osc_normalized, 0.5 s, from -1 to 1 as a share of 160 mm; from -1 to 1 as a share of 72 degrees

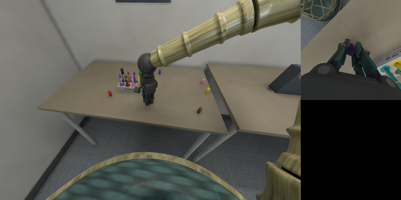R 535 83 82, 0 0 -100, 81 58 0, 17. Base. Camera 129 11 517, 68 10 -72, 14 -99 0

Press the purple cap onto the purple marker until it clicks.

[0.445, 0.603, 0.342, -0.001, -0.002, 0.361, 0.97, 0.000, 0.000, 0.000]
